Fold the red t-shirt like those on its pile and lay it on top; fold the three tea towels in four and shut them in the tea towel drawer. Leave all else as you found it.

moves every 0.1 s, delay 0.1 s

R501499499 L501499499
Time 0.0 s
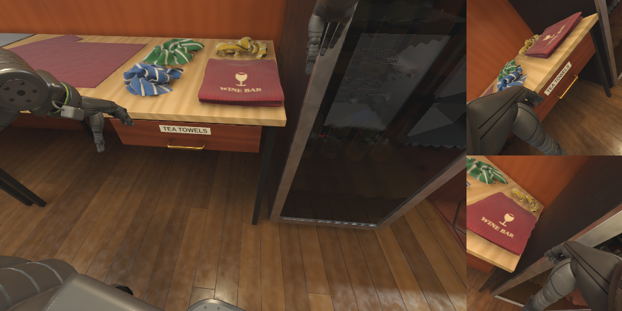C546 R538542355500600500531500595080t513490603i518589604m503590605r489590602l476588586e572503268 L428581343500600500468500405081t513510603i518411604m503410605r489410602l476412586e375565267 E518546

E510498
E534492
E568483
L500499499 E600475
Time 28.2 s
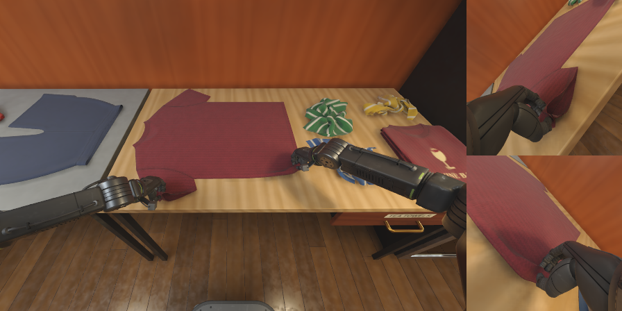C549 R560653367499600501470499595003t515540597i517553603m504559603r490562602l477564592e605583285 L435653335500600500480500402002t515459596i517448602m504442603r490438602l477436592e378582264 E500549

Rt499495504i500495500m500497501r500493500l500492500 Lt500504504i500506500m500503501r500508500l500508500
R501502499t499492505i500496500r500494500l500494500 L500502499t499508505i500504500m500501501r500506500l500506500
R500503499t499491504i500497500m500499501r500495500l500495500 Lt499509504i500503500m500501501r500505500l500505500
Rt499492503i500499500r500496500 Lt499508503i500501500r500504500l500504500
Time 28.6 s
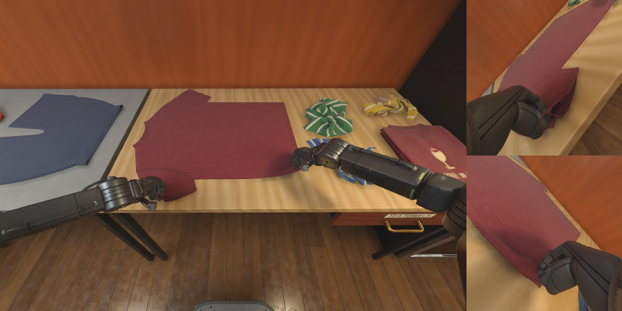C549 R560653367499600501470499595002t514538600i517552604m503554604r490553602l477554592e605583285 L435653335500600501480501402000t514461599i517449604m504447603r490447602l477446592e378582264 E500549

Rr500498500 Li500500501m500500501l500502500
Rt499493502i500503501m500503501r500503500l500503500 Lt500507502i500497501m500497501r500498500l500497500
Rt499490502i500506501m500506501r500508500l500508500 Lt499511502i500493501m500494501r500492500l500492500
Rt499488502i501508501m500507501r500509500l500509500 L500503499t499513502i501491501m500492501r500491500l499490500
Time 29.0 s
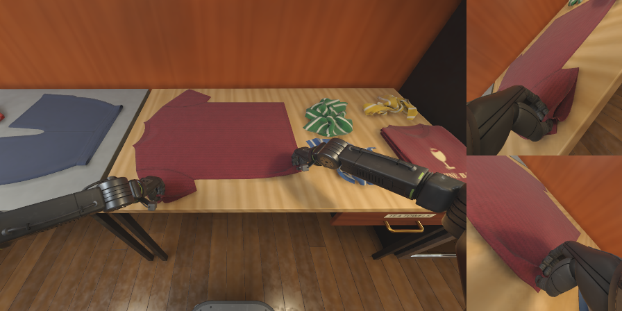C549 R560653367499600501470499595009t513531603i517552604m503553604r490551602l477552592e605583285 L435653335500600501480501402008t513469602i517449604m504447604r490450602l477448592e378582265 E500549

Rt500489501i501508501m500507501r500507500l500507500 Lt499512502i501490501m500493501r500492500l500492500
Rt500490501i501507501m500505501 Lt500510501i501492501m500494501r500495500
Rt500491501i500506501m500504501 Lt500509501i500493501m500495501
Rt500492501m500504501 L500503499t500508501
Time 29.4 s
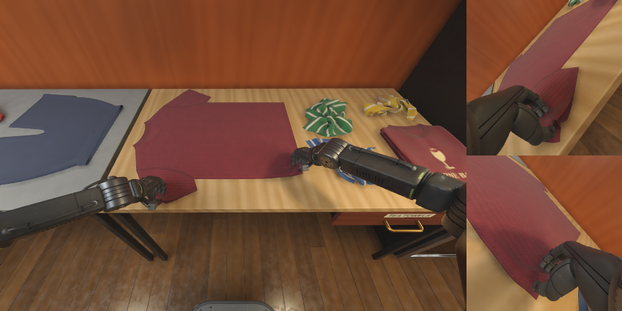C549 R560653367499600501470499595024t513521604i518558605m504559605r490560602l477561592e605583285 L435653335500600501480501402025t512478604i518441605m504441605r490440602l477438592e378582265 E500549

Rt500499501i500502501m500501501r500497500l500498500 Lt500501501i500500501m500501501r500502500l500502500
R501503499t502517496i500492498m500496499r500495500l500495500 Lt501488498i500505499m500502500r500505500l500505500
Rt504533487i499483495m500491497 Lt503472490i500514496m500507498
Rt505540479i499478492m500488496r500497500 L500502499t506459480i499522492m500511496
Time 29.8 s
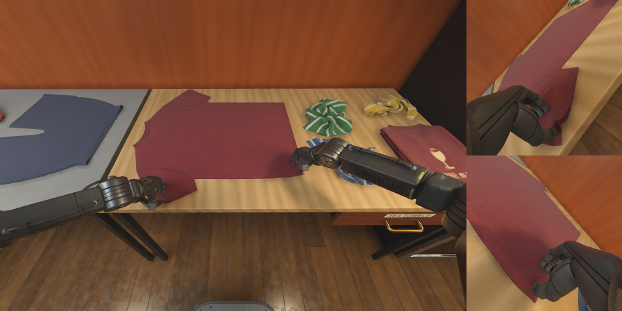C549 R560652367499600501470499595026t513521604i518559605m504560605r490558602l476560592e605583285 L436653335500600501480501402027t512480604i518441605m504440605r490441602l477440592e378582265 E500549

Rt504528483i499483493m500490497r500497500l501497500 L500501499t505468482i499519493m500511497r500503500l500503500
Rt503519490i500485495r500497500l501496500 L500501498t503480488m500508498r500504500l500504500
Rt502515492i500485495m500495499r500497500l500496500 Lt503484491i500516495m500505499r500504500l500504500
R500503499t501509496i500487497m500496500r500497500l500497500 L500502500t502490496i500513497m500504500r500504500l500504500
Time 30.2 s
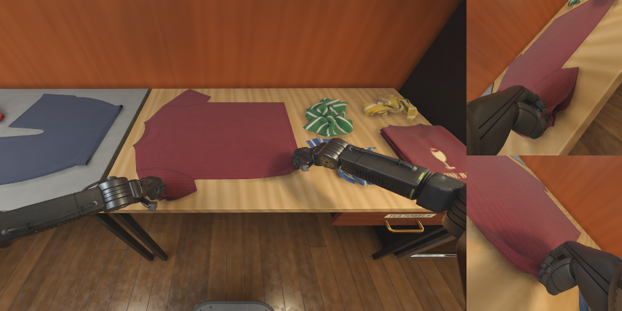C549 R560653367499600501470499595000t514541598i517553603m503551603r490553602l477555592e605583285 L436653335500600501480501402000t514458598i517448603m503449603r490446602l477444592e378582264 E500549

Rt500503499i500490497m500497500r500497500l500497500 Lt501497499i500509498m500502500r500504500l500503500
R500503499t500499502i500493499m500499501r500497500l500497500 L500503499t500501502i499507499m500502501r500504500l500504500
Rt500498502i500494499 Lt500502502i499506499
Rt499495503i500496500r499500500l500501500 L500503499t500505503i500503500m500500501r500500499l501500500
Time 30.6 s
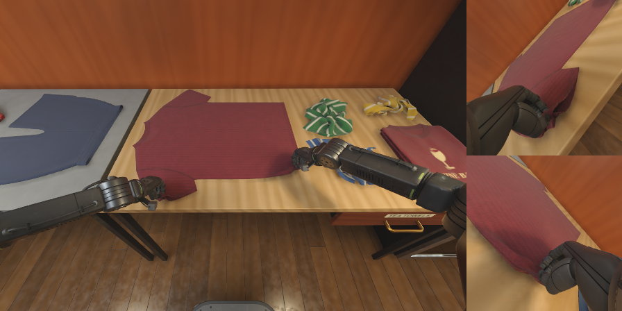C549 R560653367499600501470499595000t514540599i517552604m503551604r490550602l477551592e605583285 L436653335500600501480501402000t513459599i518449605m503450604r490451602l476449592e378582265 E500549

Rt498490504i500501500m500502501r500501500 Lt500510504i500499500m500498501r500498500l500498500
Rt500504499i500495498m500498499r500499500l500499500 Lt500503501i500502499m500499500r500502500l500502500
Rt502517492i500489496m501495498r500498500 Lt501495499i500504499m500501500
Rt503522489i500487495m501494498 L500502499t501492497i500505499
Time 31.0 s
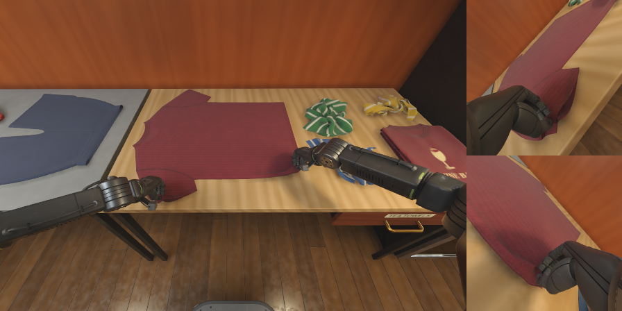C549 R560653367499600501470499595003t513535602i517551604m503550604r490549602l477551592e605583285 L436653335500600501480501402003t513466603i518450604m503450604r490451602l477450592e378582265 E500549

R500502499t504526484i499484493m501492497l500499500 Lt501487494i500508497m500503499
Rt505530479i499480491m500491496r500499500l500499500 Lt503476486i499515494m500507497
R500503499t505531478m500490496 L500503498t505469478i499520490m501509495
Ri500479491r500499500l500499500 Lm501508496
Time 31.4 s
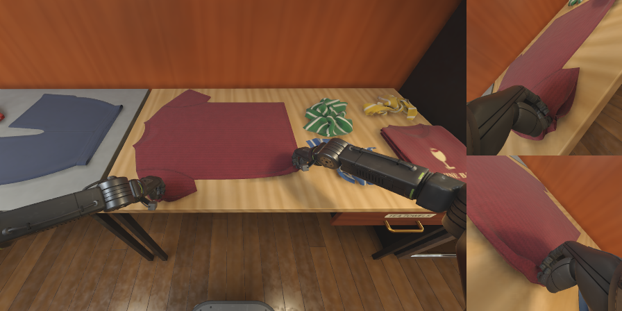C549 R560653367499600501470499595000t513538602i516550604m504549604r489547602l477549592e605583285 L436653335500600501480501402000t513461601i518451604m503452603r490454602l477452592e378582265 E500549

Rt506531478r500499500l500499500 Lt506470478i499521490m501508496r500501500l500501500
Ri500478490m500490495r500498500l500498500 L499502499t506470478
Rt505532477m500489495 Li499522490m500509496
R500503498i498478490 Lt506470478r500501500
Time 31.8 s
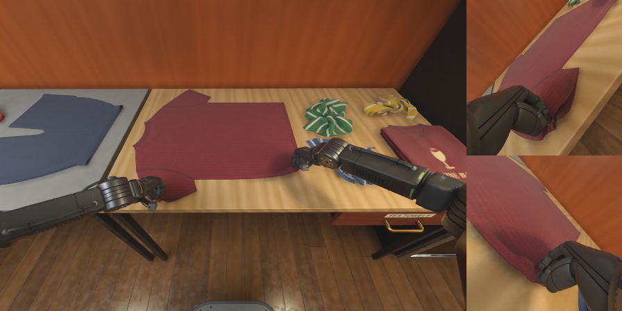C549 R560653367499600501470499595000t514538602i519550605m503548604r489546602l476548592e605583285 L435653335500600501480501402000t513460601i518450604m504453603r490454602l477453592e378582265 E500549

Lt506470478l500501500
Rt505533477 Lt506470478r500501500
Rr500499500 Li497522489m501509496r500501500
Ri499477489l500499500 Lt506470478
Rm502489495
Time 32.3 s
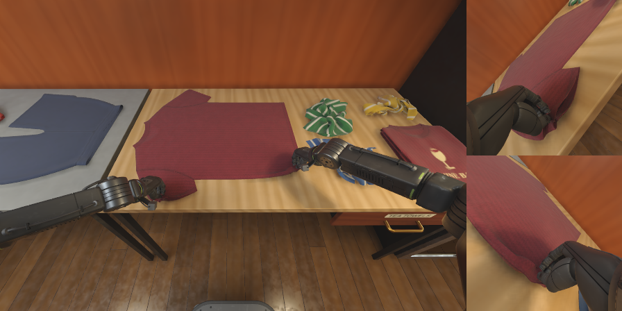C549 R560653367499600501470499595000t513538602i517550605m502548604r489544602l476546592e605583285 L435653335500600501480501402000t513459601i519451605m504453604r490456602l477454592e378582265 E500549

hold
Rt505533476
R500503498
R500502497 L500501498499500500500
R500500495 L500499496498500500500
R500497493 L500496493497500501500m500510496
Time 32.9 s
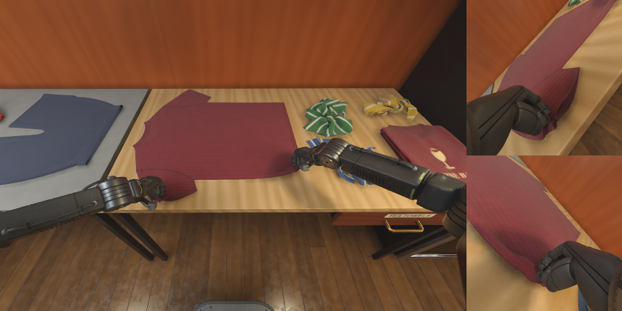C549 R560652367499600501470499595000t514538602i519550605m503548604r489544602l476545592e605583285 L435653335500600500480500402000t513459601i519451605m504453604r490456602l477454592e378582264 E500549

R500495489 L501494490497500501500
R501494486 L501492486496500501500
R501494482 L500493483496500501500m500510495l500501500
R500496479 L500495479496500501500r500501500
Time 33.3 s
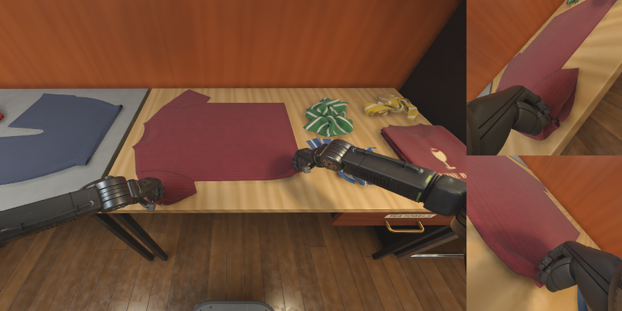C549 R560651363499600501470499595000t515538602i519550605m503548605r489544602l476545592e607582282 L436651331499600497481497402000t513459601i519451605m504454604r490456602l477454592e378581263 E500549

R500497477 L500497477496500501500
R500498475 L500498476495500501500
R501499474 L501498475495500501500t506470478i498523489
R500499473 L501498474495500501500
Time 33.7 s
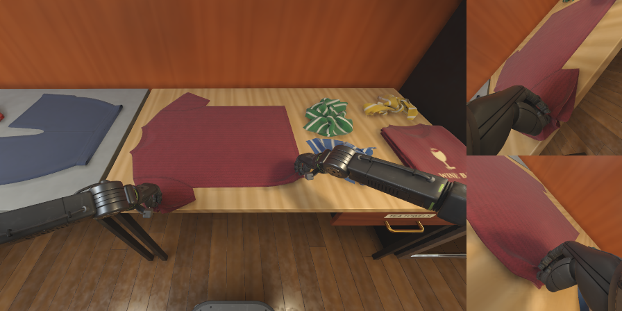C549 R560650356499600501470499595000t515538602i519550605m503548605r489544602l476545592e611582278 L435650324498600492481492402000t513459601i519451605m503454604r490457602l477455592e376579261 E500549

R500499473 L500499473495500501500
R500499472 L500499473495500500500t507469477
R500499471 L500499472495500500500
R500499471 L500499472495500501500
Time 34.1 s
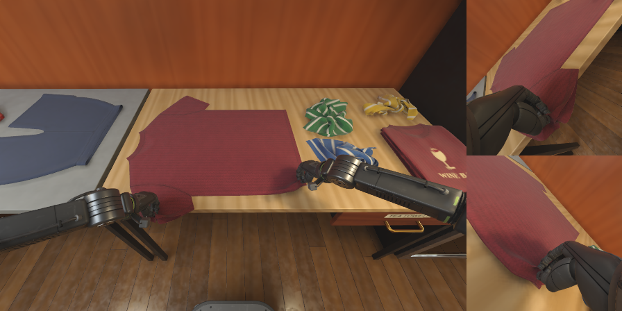C549 R560650348499600501470499595000t515538602i519550605m503548605r489544602l476545592e614581273 L436650316497599487481487403000t512459601i518451605m503454604r490457602l477455592e374577258 E500549

R500499470 L501499471496500501500
R500499469 L501499470496500501500
R501499468 L500499469495500501500i499524488
R500499468 L500499468495500501500
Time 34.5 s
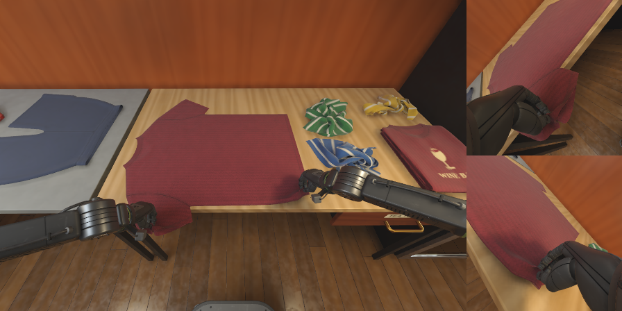C549 R560650338499600501470499595000t515538602i519550605m503548605r489544602l476545592e618580267 L436649307496598482481482403000t512459601i518451605m503454604r490457602l477455592e373575255 E500549

R500499468 L500499469495500501500
R500499470 L501500470496500501500
R500499473 L500500474496500501500
R500500477 L500500477
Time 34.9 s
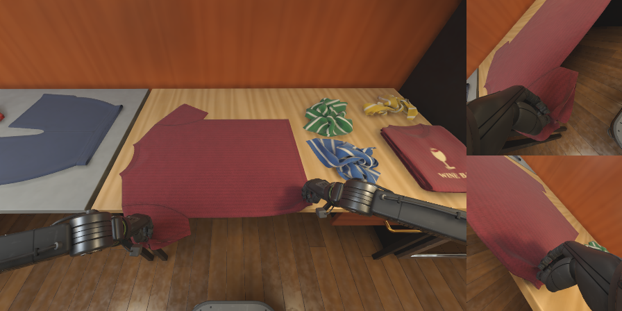C549 R560650329499600501470499595000t515538602i519550605m503548605r489544602l476545592e621578261 L436649297495597478481477404000t512459601i518451605m503454604r490457602l477455592e372573251 E500549

R500500482 L500499482
R500500487 L500499487498500500500
R500500492
L500500495
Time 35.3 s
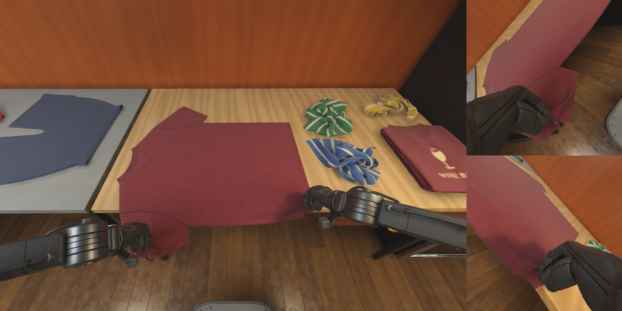C549 R560650323499600501470499595000t515538602i519550605m503548605r489544602l476545592e622577258 L436649292495597475481475405000t512459601i518451605m503454604r490457602l477455592e371571249 E500549

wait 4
R500499499
hold
L499500499
hold
hold
hold
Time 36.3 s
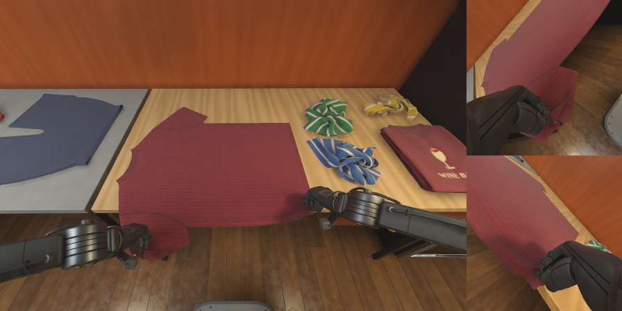C549 R560650323499600500470499595000t515538602i519550605m503548605r489544602l476545592e623577257 L436649291495597475481474405000t512459601i518451605m503454604r490457602l477455592e371571249 E500549

R500499499 L500498500
R500498500499500500500 L500496502
R500496501 L500491504499500500500
R500495502498500500500 L500486507498500500500
R500493503497501500500 L500480511497500500500
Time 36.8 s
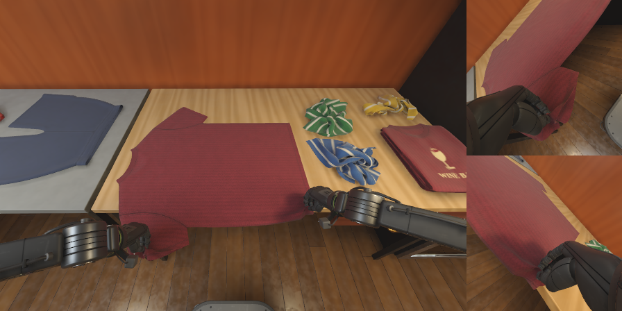C549 R560650323499600500470500595000t515538602i519550605m503548605r489544602l476545592e623577258 L435648292495597474481474405000t512459601i518451605m503454604r490457602l477455592e371571249 E500549

R500491504496501499500 L500474514497500500500
R500490505496501499500 L500469517496500500500
R500488506496501500500e499494508 L500465520495500499500
R500488507495501500500 L500464524495500499500
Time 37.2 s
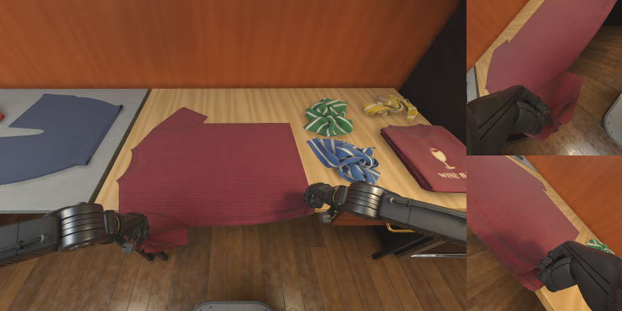C549 R560647324500600496471504596000t515538602i519550605m503548605r489544602l476545592e622576259 L435641296495596471481471406000t512459601i518451605m503454604r490457602l477455592e371569250 E500549

R500487508495501500500 L500464526495500499500
R500488509495501499500 L500465527496500500500
R500488509495501499500 L500466528496500500500
R500489510495501500500 L500467529e506499522
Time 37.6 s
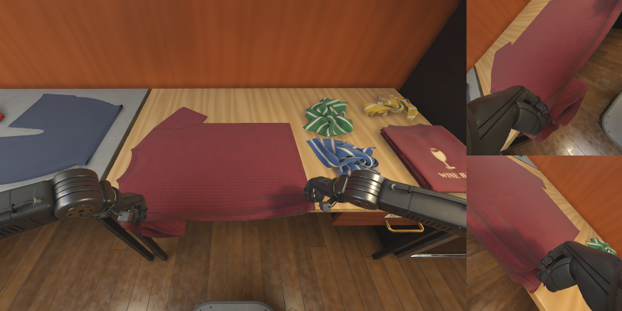C549 R560643327500600491472509596000t515538602i519550605m503548605r489544602l476545592e622574262 L435630304496594466481465408000t512459601i518451605m503454604r490457602l477455592e372568254 E500549

R500489509494500500500 L500469530498500499500e507497523
R501490510494501500500 L500472531e507495523
R500491510495501500500 L500475532499500499500e508491525
R500492511495501499500 L500478532e508489525
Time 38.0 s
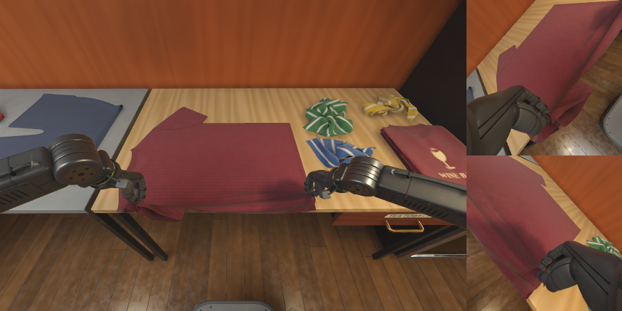C549 R560640330500599484473515595000t515538602i519550605m503548605r489544602l476545592e621574265 L435620314496593463481463409000t512459601i518451605m503454604r490457602l477455592e373568261 E500549

R500493511495501499500 L500479533501500500500e509491524
R500493511495501499500 L500482534502500500500e509489523
R500494510495501500500 L500486534503500500500e510491522
R500495510495501500500 L500489534503500500500e510489522
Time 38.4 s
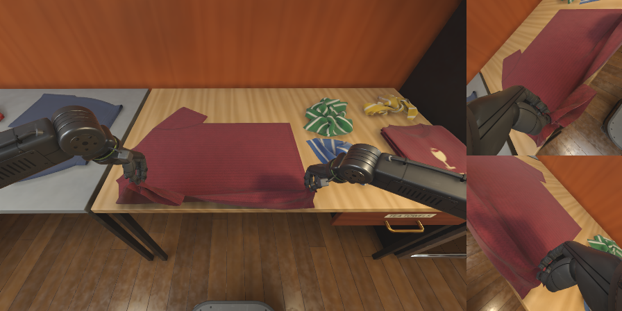C549 R560638333501598479474521594000t515538602i519550605m503548605r489544602l476545592e619574269 L435613324497593463481463409000t512459601i518451605m503454604r490457602l477455592e376565268 E500549

R500496511495500500500 L500492534504500500500e509490519
R500498511495501499500 L500495535504500499500e510492519
R500499512495501499500 L499498535505500500500e510494518
R500500511495501499500 L499502535506499500500e511498518
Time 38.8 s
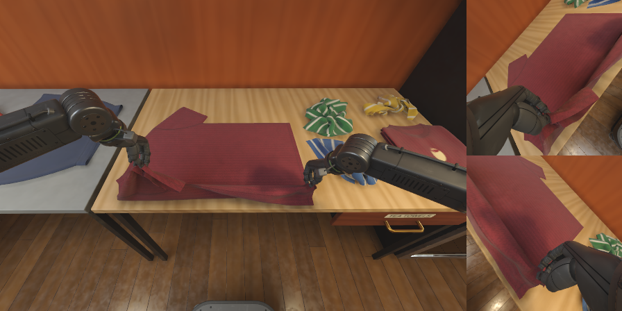C549 R560637337501596473475526593000t515538602i519550605m503548605r489544602l476545592e617574272 L435611336497594466481466408000t512459601i518451605m503454604r490457602l477455592e379562275 E500549

R499501511495501500500 L499506534506500500500
R500501510495501500500 L500509534
R500502510495501500500 L500512533503500499500
R500504511495501500500 L500515533
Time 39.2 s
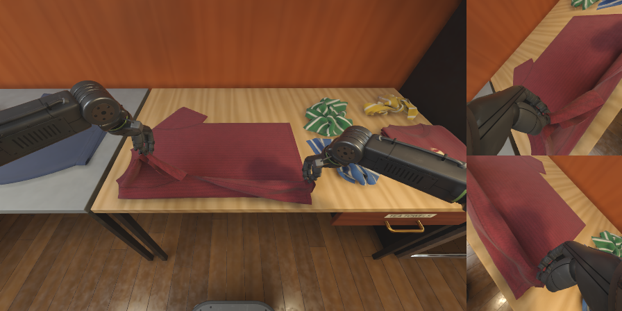C549 R560637340501595467476532592000t515538602i519550605m503548605r489544602l476545592e614575277 L435612347498596471481471406000t512459601i518451605m503454604r490457602l477455592e383561280 E500549

R500505511495501499500 L500517533
R500506510495501499500 L500520532
R500507510495501499500 L500523531
R500507509495501500500 L500526530
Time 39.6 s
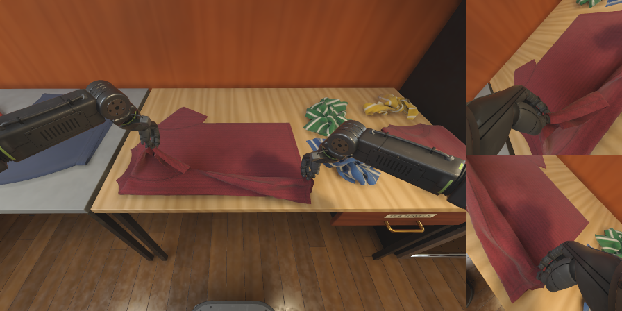C549 R560638344501592462477537590000t515538602i519550605m503548604r489544602l476545592e611576280 L435617358498596471480472406000t512459601i518451605m503454604r490457602l477455592e388564287 E500549

R500508509495500500500 L500528529
R500509509495501500500 L500531528500500499500
R499510508495501500500 L500532527
R500510508495501499500 L500534526
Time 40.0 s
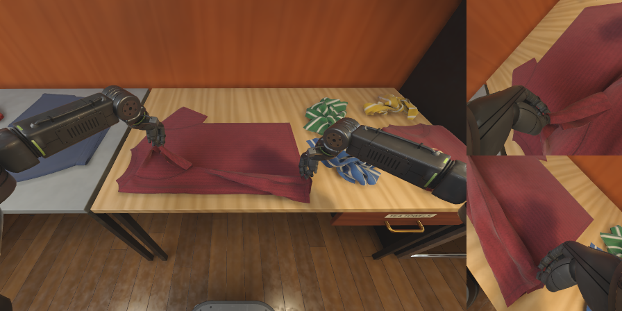C549 R560641347500590457478542588000t515538602i519550605m503548604r489544602l476545592e608577284 L435626368499596471480472406000t512459601i518451605m503454604r490457602l477455592e395568293 E500549

R500510507495501499500 L500535524
R500510506495501499500 L500534521
R500509505496501500500 L500531517
R500508504497500500500 L500526514
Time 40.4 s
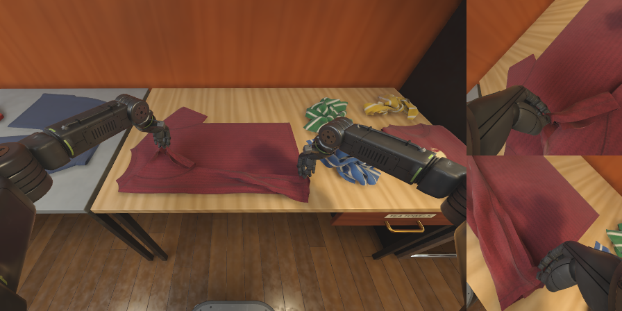C549 R560644349501587451479548585000t515538602i519550605m503548604r489544602l476545592e604579288 L435637376500596471480471406000t512459601i518451605m503454604r490457602l477455592e404574298 E500549

R500506503497500500500 L500521511
R500504502 L500515508
R500502501 L500510504500499500500
hold
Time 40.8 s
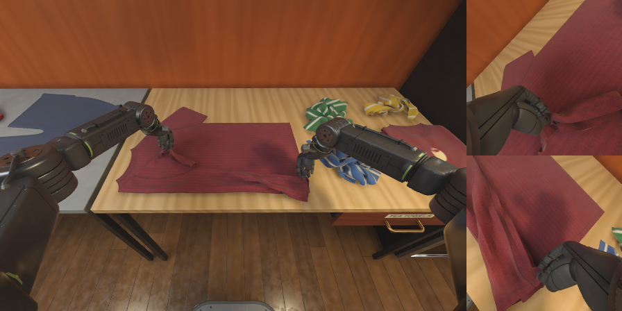C549 R560647351500585448479551584000t515538602i519550605m503548604r489544602l476545592e601580290 L435644381500596471480471406000t512459601i518451605m503454604r490457602l477455592e411578301 E500549

R500500500
L500500499
hold
hold
hold
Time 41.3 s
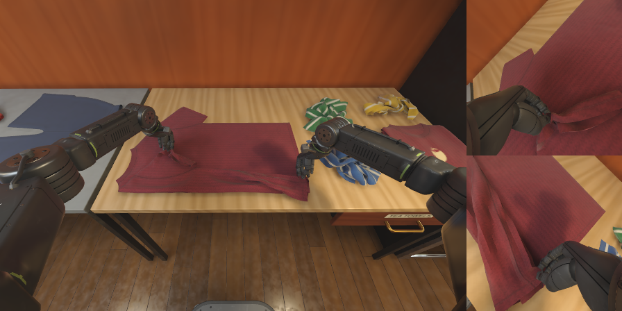C549 R560647351500585448480551583000t515538602i519550605m503548604r489544602l476545592e601580290 L435646382500596471481471406000t512459601i518451605m503454604r490457602l477455592e412579302 E500549

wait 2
Ri497477489 Lt507469478
Rt503529482i497480491m501491496l500501500 Lt506474483i499521491m501508496r500499500
Rt501513494i498489496m500496498r500503500l500503500 Lt503490495i499512496m501503499r500497500l500497500
Rt498495501i498498499m500501500r500506500l500506500 Lt501507502i500503499m501498500r500494500l500495500
Rt497491502i498500500m500502500r500506500 Lt501512503i501500500m501497501l500495500
Rt498489502i499500500 Lt501513503i500500499l500496500
Rt499491502m500502501r500502500l501502500 Lt500510502i500499500
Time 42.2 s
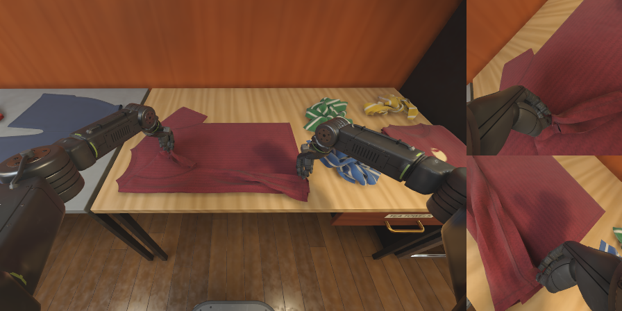C549 R560647351500585448480551583002t513534603i518549605m503549605r489549602l476550592e601580290 L435646382500596471481471406000t512464603i518452605m503452605r490452602l477451592e412579302 E500549

Rt500495501i500503501m500503501r500503500l501503500 Li500497500m500497500r500497500l500496500
Rt500498500i500503500m500503500l500503500 Lt500501500
Ri500502500
Rt500501500 Lr500499500
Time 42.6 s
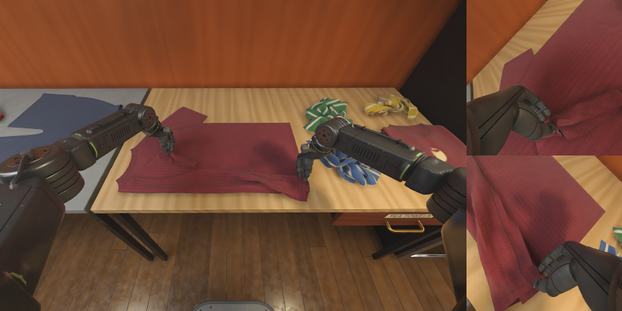C549 R560647351500585448480551583013t512526605i518552605m504552606r489552602l477554592e601580290 L435646382500596471481471406012t513474605i518449605m504449605r490449602l477447592e412579302 E500549

Rt500498500i500503500m500503500r500503500l500503500 Lt500502500i500497500m500497500r500497500l500498500
hold
Lm500498500
Ll500499500
Rt500497500i500503500m500502500r500503500l500503500 Lt500503500i500497500m500498500r500497500l500497500
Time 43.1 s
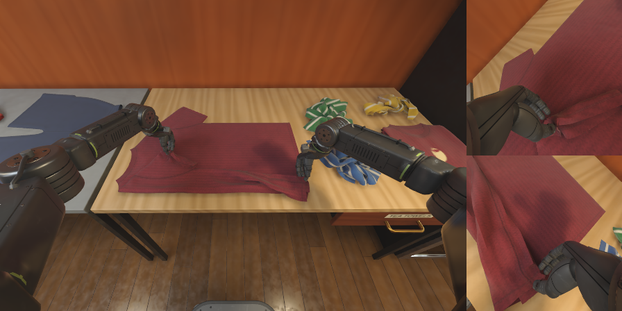C549 R560647351500585448480551583018t512524605i518555605m504555605r489555602l477557592e601580290 L435646382500596471481471406016t513475605i518446605m504446605r490446602l477444592e412579302 E500549

hold
Ri500502500m500502500 Lm500498500
hold
R500498499 Lt500501500m500499500
R500497500t500499500m500501500 L500497499m500499500l500499500
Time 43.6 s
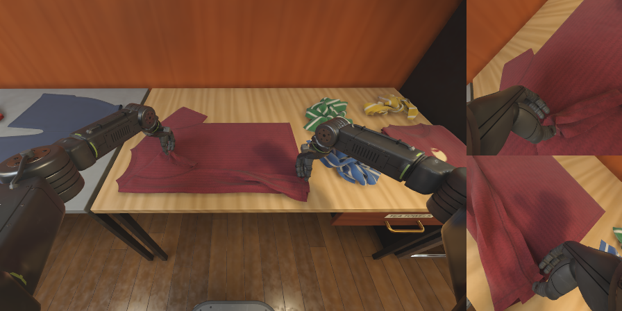C549 R560647351500585448480551583023t512521604i518558605m504558605r489558602l477560592e601580290 L435646382500596471481471406022t512478605i518443605m504444605r490443602l477441592e412579302 E500549

R500494501i500501500r500501500l500501500 L500494499t500502500i500499500m500498500r500499500l500498500
R499490502 L500491498t500501500m500499500l500499500
R499486503t501498500i500502500m500502500r500502500l500502500 L499488498t500503500i500497500m500498500r500497500l500497500
R499482504i500501500m500501500r500501500l500501500e498488506 L499484498t500501500i500499500m500499500r500499500l500499500
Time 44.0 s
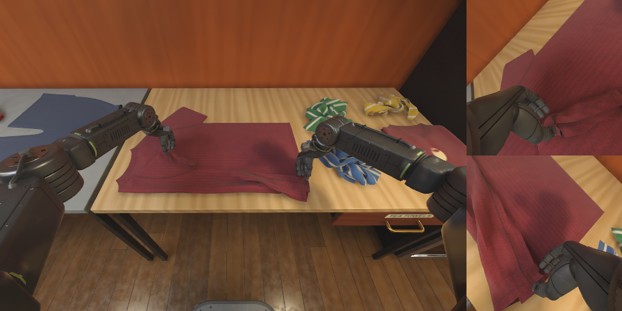C549 R560646352500585448480551583025t512521604i518558605m504558605r489559602l477560592e601580290 L435645382500596471481471406024t512479605i518442605m503442605r490442602l476440592e412578302 E500549

R500478504502500500500t500497500i500502500m500502500r500502500l500502500e502485503 L498481498501500500500t500503500i500498500m500497500r500497500l500497500
R500475504506500500500t500499500i500501500m500501500r500501500e506484500 L498478497503499500500t500501500m500499500r500499500l500499500
R501473502511501500500t500499500i500501500m500501500r500501500 L497476496506498500500t500502500i500498500m500498500r500498500l500498500
R502472501516501500500t500499500i500501500m500501500 L495474494509497500500
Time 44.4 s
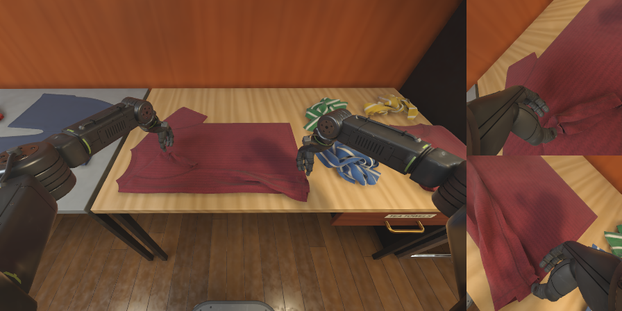C549 R560640353500586450479549585029t513518604i518560605m503560605r489561602l477562592e601576291 L435640381500596472481472406029t512481605i518440605m503440605r490439602l476438592e409576301 E500549

R502471500520500500500 L494472491511497500500
R503470499522500500500r500501500l500501500 L493471489512497500500
R504469499522500500500 L492469488512496500500e471487480
R505468499522500500500 L491468486512496500500e472485480
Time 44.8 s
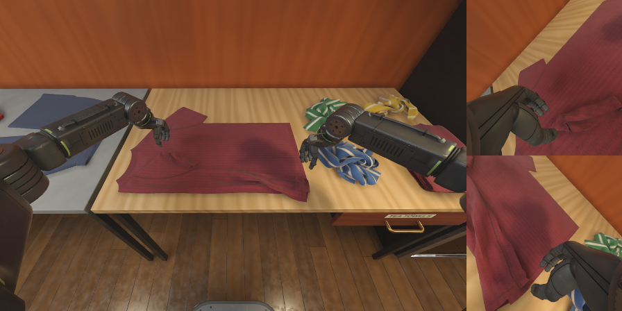C549 R561631354501595468480532593031t513518604i518561605m503561605r489561602l477563592e608572285 L433632380500598483484483403031t512482605i518439605m503439605r490438602l476437592e400572296 E500549

R505469498521500501500 L490469486511496500500
R505472498518500501500 L490472487510497500500
R504478497514500501500 L492478489507498500500
R503484498510500500500 L494484492505499500500
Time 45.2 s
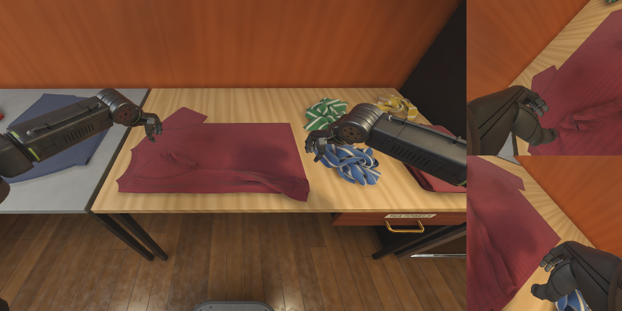C549 R563622355500600490480509598031t513518604i518561605m503561605r489562602l476563592e615569278 L430622377500600495489495401031t512482605i518439605m503439605r490438602l476437592e391568289 E500549

R502490499506500500500 L496490495503499500500
R501495499 L498494497
hold
hold
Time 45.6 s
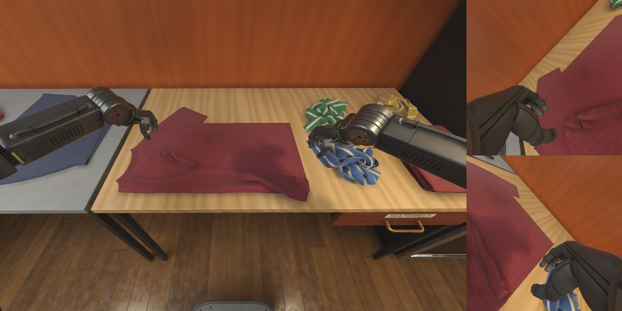C549 R563618355500600499480501598031t513518604i518561605m503561605r489562602l476564592e617569275 L428618375500600500490500401031t512482605i518439605m503439605r490438602l476437592e388567287 E500549

hold
R499503496
R497507494500501500500t500501500r500499500l500499500
R495516489500503500500i500499500m500499500
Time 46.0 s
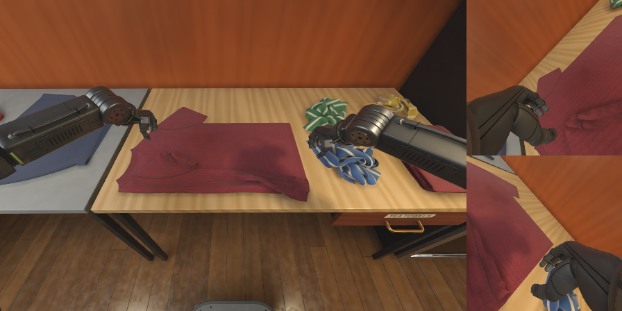C549 R563618355500600500480500598031t513518604i518561605m503561605r489562602l476563592e617569274 L428618375500600500490500400031t512482605i518439605m503439605r490438602l476437592e388567286 E500549

R493524485501504500500i500498500m500498500r500498500l500498500
R491531483501505500500t500507499i500497500
R491536483500505500500t500502500i500498500m500498500r500498500l500498500
R492539485500505500500t500506499i500497500
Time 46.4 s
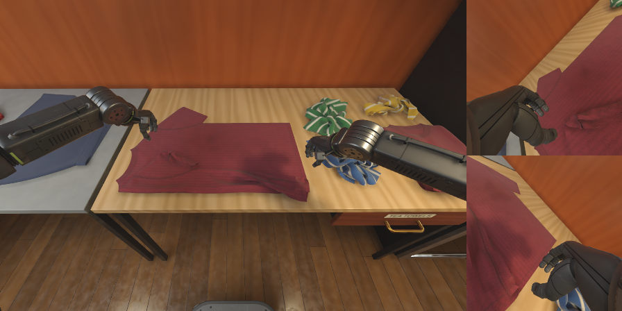C549 R561626351500600500485500599025t513521604i518559605m503560605r489560602l476562592e617571273 L428618375500600500490500400031t512482605i518439605m503439605r490438602l476437592e388567286 E500549

R494541488500505500500t500498500i500499500e495515502
R495543491i500501500
R496542493i500501500
R497536495
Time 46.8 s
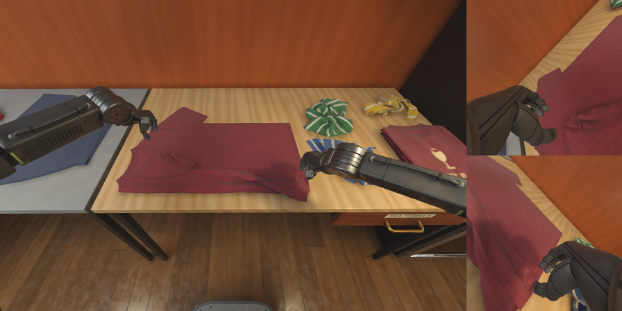C549 R559639347500600500489500599025t513521604i518558605m503559605r489559602l476561592e616576273 L428618375500600500490500400031t512482605i518439605m503439605r490438602l476437592e388567286 E500549

R499527496
R499516498
hold
hold
